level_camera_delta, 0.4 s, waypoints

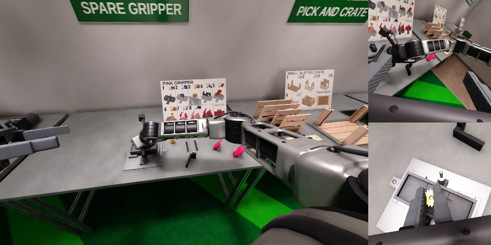R -207 452 422, -44 76 47, 72 0 69, 12. L -274 184 192, 81 20 55, 59 -37 -72, 110. Base. Camera 525, 0 61 79, 100 0 0

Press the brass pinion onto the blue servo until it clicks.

R501497500499500500526 L500500500 B500500500
